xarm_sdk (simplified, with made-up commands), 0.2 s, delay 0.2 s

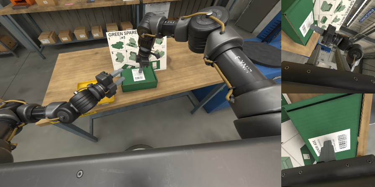R 633 -50 98, -2 18 -98, -100 -9 0, 0. L 489 58 212, 76 -64 -12, 17 2 99, 40. Base. Head -5 55. Camera 121 -6 562, 57 -5 -82, -9 -100 0
right.set_servo_cartesian([633.1, -50.1, 97.6, 179.7, 10.2, -84.7])
right.set_gripper_position(0)
left.set_servo_cartesian([488.6, 58.4, 211.7, 96.9, 7.0, 50.9])
left.set_gripper_position(313)
base.move(0.0, 0.0, 0.0)
head.move(-5.1, 55.0)

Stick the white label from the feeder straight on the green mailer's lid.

right.set_servo_cartesian([641.7, -48.6, 82.2, 179.9, 10.2, -84.7])
left.set_servo_cartesian([489.2, 58.3, 211.1, 97.0, 7.0, 50.9])
base.move(0.1, 0.0, 0.0)
head.move(-5.0, 55.0)
